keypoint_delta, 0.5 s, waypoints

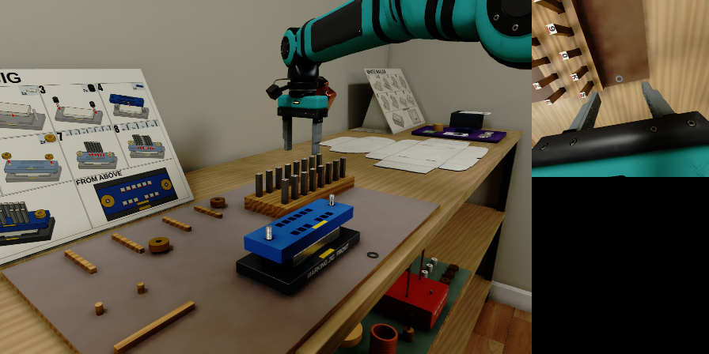R 83 175 853, 0 100 0, -77 0 64, 68. Camera 258, 0 28 96, 100 1 0

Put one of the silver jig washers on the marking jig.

R500506500499500500499500500
